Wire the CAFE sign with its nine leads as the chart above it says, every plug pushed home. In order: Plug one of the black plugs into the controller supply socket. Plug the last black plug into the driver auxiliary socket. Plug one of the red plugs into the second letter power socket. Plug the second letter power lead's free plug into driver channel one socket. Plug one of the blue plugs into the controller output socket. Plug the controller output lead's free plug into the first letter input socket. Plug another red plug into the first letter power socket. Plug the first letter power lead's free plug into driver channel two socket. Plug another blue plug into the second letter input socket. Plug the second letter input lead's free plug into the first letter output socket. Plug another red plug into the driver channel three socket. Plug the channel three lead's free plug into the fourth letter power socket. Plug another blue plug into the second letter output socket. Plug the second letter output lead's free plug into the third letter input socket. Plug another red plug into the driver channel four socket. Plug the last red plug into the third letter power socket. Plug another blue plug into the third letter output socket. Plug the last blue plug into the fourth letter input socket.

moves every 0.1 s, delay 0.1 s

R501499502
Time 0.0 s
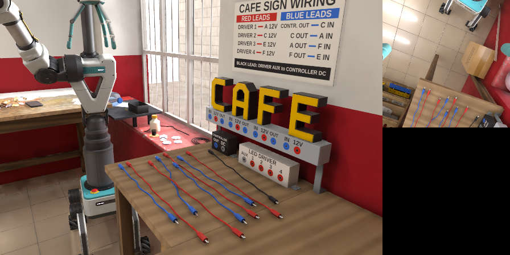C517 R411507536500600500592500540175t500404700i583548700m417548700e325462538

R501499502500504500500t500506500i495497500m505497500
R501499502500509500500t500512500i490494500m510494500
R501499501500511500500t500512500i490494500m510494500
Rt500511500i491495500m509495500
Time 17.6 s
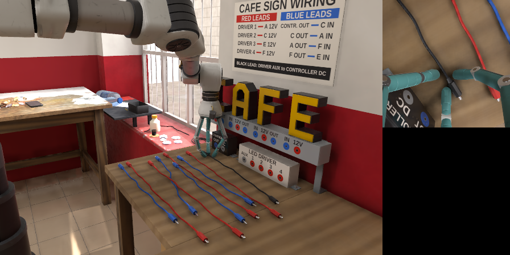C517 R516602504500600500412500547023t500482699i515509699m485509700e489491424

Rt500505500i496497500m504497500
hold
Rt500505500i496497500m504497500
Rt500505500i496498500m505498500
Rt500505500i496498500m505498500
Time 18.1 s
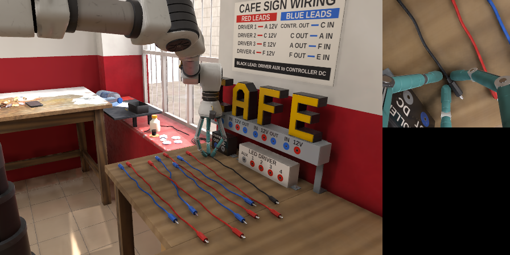C517 R516602504500600500412500547014t500487699i512506700m488506700e489491424

Rt500505500i495498500m505498500
Rt500505500i499500500m500500499
Rt500505500i500500499
Rt500506499
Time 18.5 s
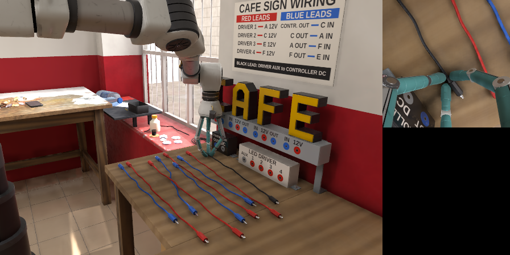C517 R517602504500600500412500547008t500494700i511507700m489506699e489491424

Rt500506500
Rt500506500m500501500
Rt500501500m501500500
Rt500508496i489493496m510494497
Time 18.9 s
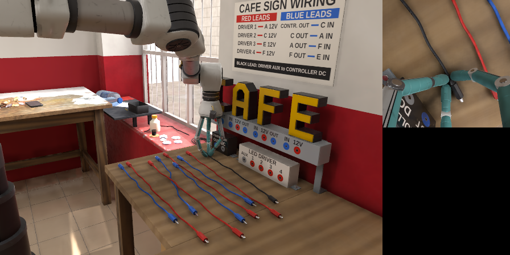C517 R517602504500600500412500547006t500498700i512507700m489506699e489491424

Rt500515493i480488492m519489492
Rt500519491i475485489m523487489
hold
Rt500513494i484490493m513493494
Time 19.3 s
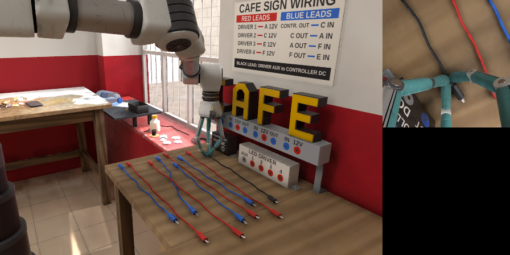C517 R517602504500600500412500547000t500499699i509506699m494503697e489491424

hold
hold
R496496499500502500500
R495493498500505499500
R493489496501516499500e505487493
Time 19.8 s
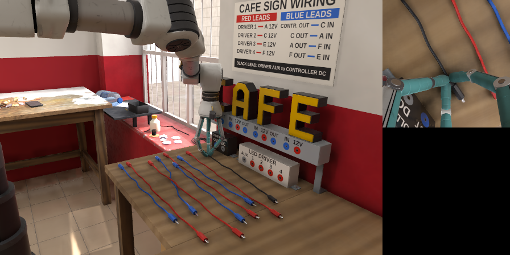C517 R516602504500600500412500548000t500499699i509506699m494503698e489490423

R493488495501527498500e504482493
R492488494502536499500
R492490495502539499500
R493491495502540499500
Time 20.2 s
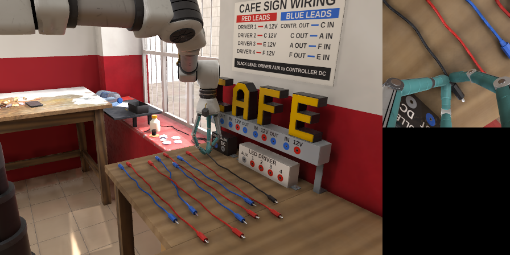C517 R514598502502600502430500571000t500499699i509506699m494503698e491484420

R493492495502540499500e502486496
R494492495503541499500e502485496
R493493495503541499500e503489493
R493494494503541499500e506499490
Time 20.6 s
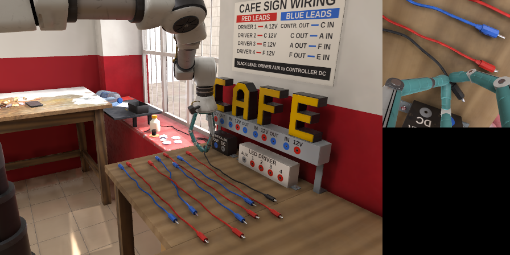C517 R513596501504600503469498595000t500499699i509506699m494503698e492479418

R493495493503540500500e506498487
R494496492504540500500
R495497492504539500500
R497500493504536500500
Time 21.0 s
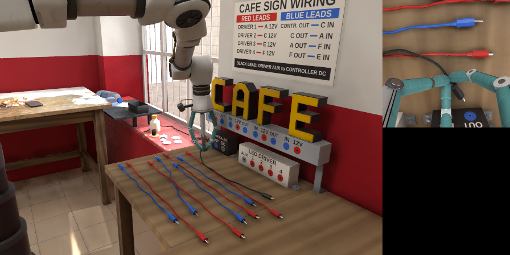C517 R511595498506600505514495599000t500499699i509506699m494503698e494477415

R499502496503532500500e505510491
R501504498503526500500
R502505500502519500500
R504504502501512500500
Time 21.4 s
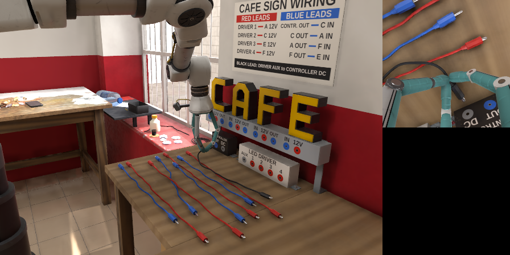C517 R511596497508600506545491589000t500499699i509506699m494503698e495479413

R503503503
R501502502
hold
R499499500
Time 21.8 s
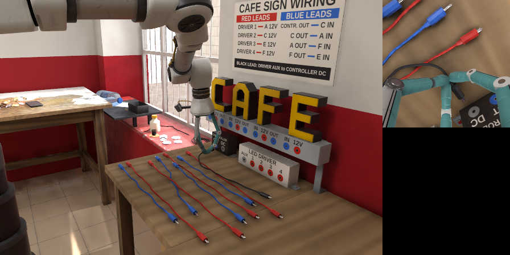C517 R513597498508599506554491584000t500499699i509506699m494503698e495481413

hold
hold
hold
R504499504
R509499507501500499500
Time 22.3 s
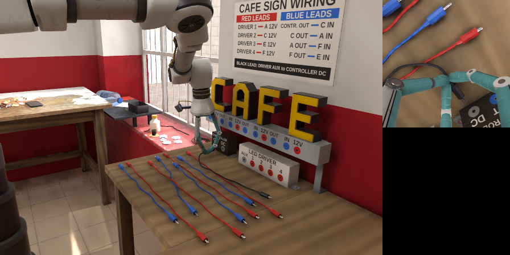C517 R513597498508599506554491584000t500499699i509506699m494503698e495481413

R513499511
R514500511
R512501509
R510503506
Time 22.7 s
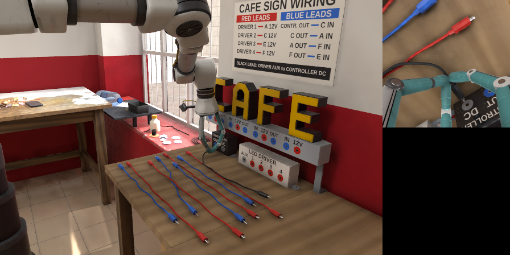C517 R518598501509599506554490584000t500499699i509506699m494503698e494484416

R508503504
R505503503
R504500503500500498500
R502498503501500497500
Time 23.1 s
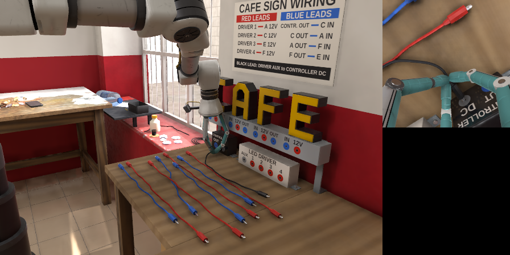C517 R520599502509599506554490584000t500499699i509506699m494503698e493486417

R503495503502500496500
R503494503503500496500t500514494i483490493m514492494
Rt500517493i480489491m517492493e500494498
Rt500519492i478488490m519491492
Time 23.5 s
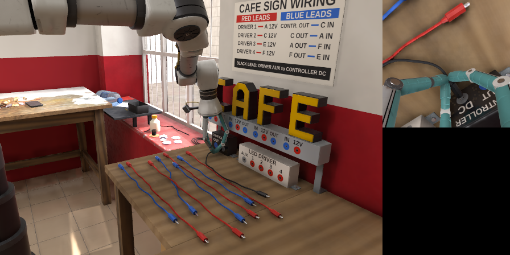C517 R521598503513599508553486583000t500497699i509504699m494502697e493485416

Rt500520491i477487489m520490491
hold
hold
R503497501501500498500t500525488i471484485m525487487
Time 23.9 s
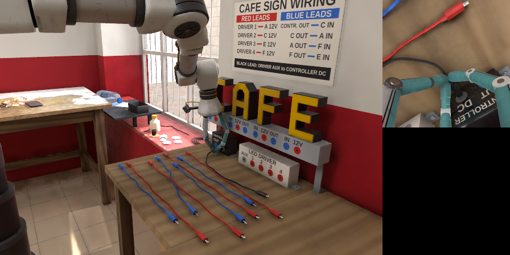C517 R521598503513599509553486583000t500497699i509504699m494502697e493484417

R504497501502500496500t500537479i456475472m540478474
R506497501503500495500t500543474i449471464m547474466
R507497502503500494500t500544474
R508497503503500494500m544477469
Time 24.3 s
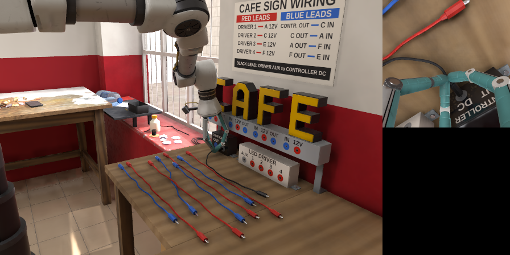C517 R522598503516598510553483583000t500498699i508504698m498499695e494483416

R509496505504500494500e503504495
R508497505504500495500e504508493
R509497505504500495500e504510492
Re503509494
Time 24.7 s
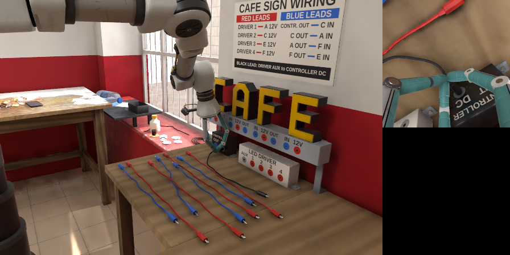C517 R523598504521597514551477583000t500495699i508502698m497497695e495484414

hold
Rt500547473
R508496503501501498500
hold
Rm544480470
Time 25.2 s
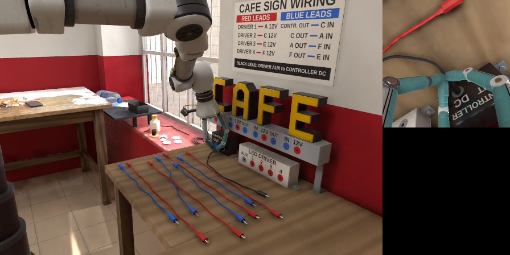C517 R523598504522596515551476583000t500494699i508500698m497497695e495485413

hold
R507496502t500546475i451476466m543481472
R503496499t500530485i466485480m528489485
R500496497t500504497i491499496m503503500
R497495495500500500500t500489500i507508501m489511504
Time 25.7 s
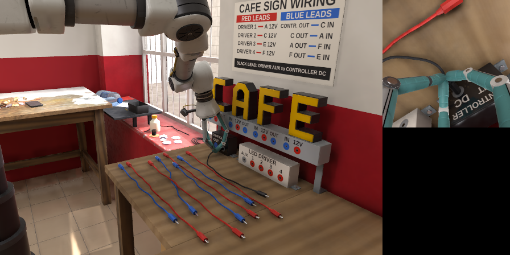C517 R523598504523596515551475582000t500494699i509501698m497497695e495485412

R494494494497500504500t500486501i508509502m486513505
R489492492494500509500t500486502i507510502m488509504
R486491492492500512500t500495501i504503501m496503501
R488492494493500510500t500501500i500499500
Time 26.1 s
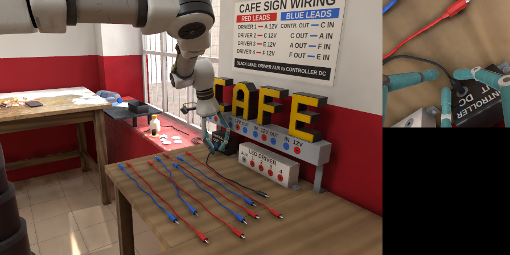C517 R521596502518598512552481583026t500480700i517510700m484509700e496484411

R492495497
hold
hold
hold
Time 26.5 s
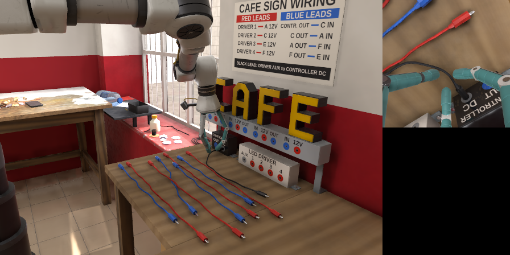C517 R518595500511599507553489584024t500482700i516509700m484509699e495484413

R495493491
R493486480500501500500e508485481
R499479460500503501500e514476463
R509476444500506502500
R521479432499509504500
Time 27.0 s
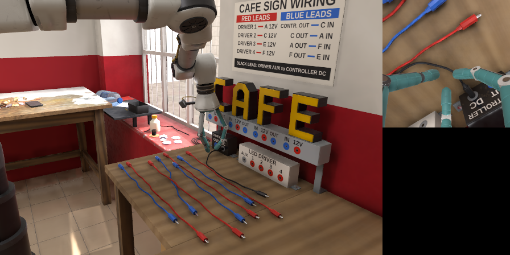C517 R518591493511599507555489583024t500482700i516509700m484509699e499477403

R529483428498510505500
R534488429497511506500e510493445
R537492430497512505500e507495450
R539497431497512505500e504497454
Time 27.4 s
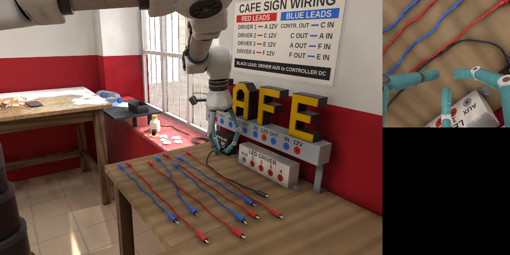C517 R527586469506600504564493576024t500482700i516509700m484509699e503474383

R540503433497511504500
R537510440497509504500
R532515450498506503500
R522520464
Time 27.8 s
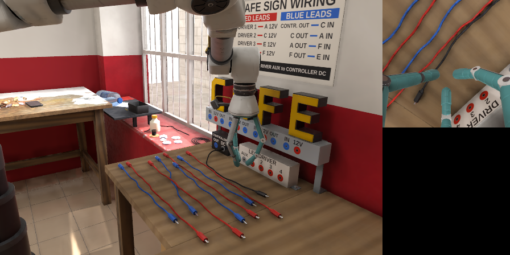C517 R540587448501600501573499568024t500482700i516509700m484509699e504476370

R514520477499502500500e501514493
R506517488e501510501
R503511495
R500506499
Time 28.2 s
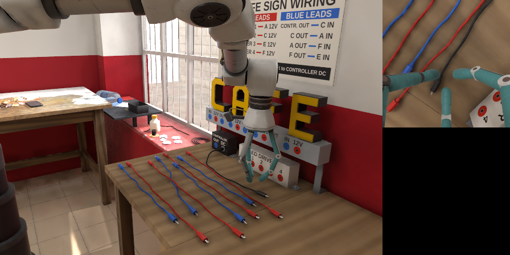C517 R545594439500600500575500566024t500482700i516509700m484509699e504479368

hold
R499500500
hold
hold
R500505497500498500500
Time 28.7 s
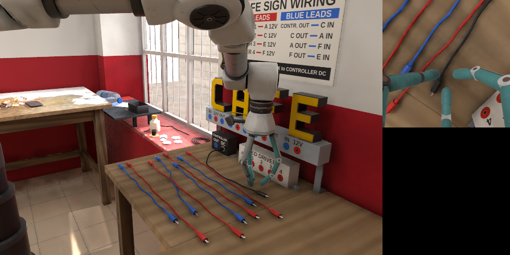C517 R546595439500600500575500566024t500482700i516509700m484509699e504479369

R501511494500496500500
R502515494500496500500
R501514496
R499510499
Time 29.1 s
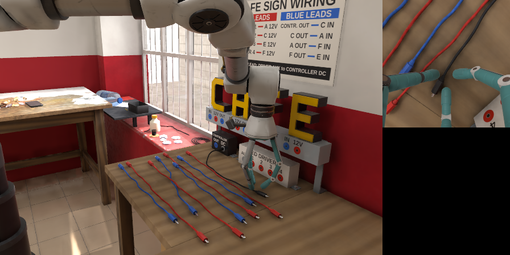C517 R546599438500600500573500569024t500482700i516509700m484509699e504482368

R498507501
hold
R499501500
hold
